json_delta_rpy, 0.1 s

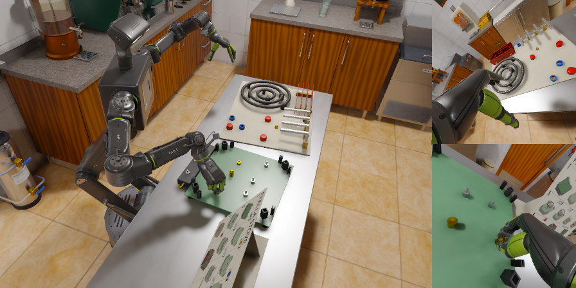R 431 -411 954, 0 1 -100, 74 -68 0, 7, tips 16 35 124, 24 57 126, 6 57 126, -10 43 56, -22 41 51. L 437 275 1169, 0 0 -100, -100 0 0, 96, tips 15 12 123, 21 -106 124, 4 -106 125, -13 -107 122, -28 -104 102. Base. Camera 425 -1293 1948, 0 76 -65, 100 3 3

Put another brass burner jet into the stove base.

{"right": {"rotation": {"roll": -0.1, "pitch": 0.0, "yaw": -12.2}, "grip": 0.00}, "left": {"position": {"x": 0.1, "y": 0.4, "z": -0.1}}}
